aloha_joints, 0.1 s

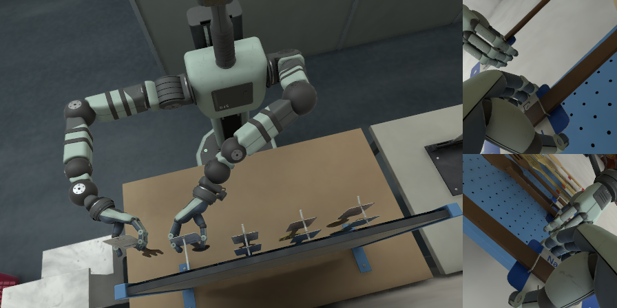R joints 160 79 30 97 9 -30 -166, 579 -367 307, 99 5 -14, -4 100 1, 45, tips 13 7 104, 18 68 105, 4 62 104, -10 64 101. L joints 125 -7 68 77 17 27 -125, 608 -214 313, 99 -5 -13, 5 100 0, 44, tips 13 -12 104, 18 -71 105, 3 -65 105, -11 -68 102. Torso joints 621. Base. Camera 722 -81 1044, -42 3 -91, 22 97 -7
[2.184, -0.115, 1.194, 1.338, 0.305, 0.467, -2.189, 0.55, 0.013, -0.012, 0.104, 0.018, -0.071, 0.105, 0.003, -0.065, 0.105, -0.011, -0.068, 0.102, 2.797, 1.385, 0.519, 1.690, 0.155, -0.522, -2.889, 0.56, 0.013, 0.007, 0.104, 0.018, 0.068, 0.105, 0.004, 0.062, 0.104, -0.010, 0.064, 0.101, 0.621, 0.000, 0.000, 0.000]

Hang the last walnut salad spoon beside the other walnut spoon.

[2.228, -0.084, 1.222, 1.437, 0.355, 0.511, -2.142, 0.36, 0.014, -0.027, 0.102, 0.018, -0.060, 0.105, 0.003, -0.063, 0.105, -0.011, -0.065, 0.102, 2.797, 1.382, 0.521, 1.702, 0.153, -0.508, -2.883, 0.37, 0.012, 0.021, 0.103, 0.017, 0.060, 0.104, 0.004, 0.059, 0.104, -0.010, 0.062, 0.101, 0.621, 0.000, 0.000, 0.000]
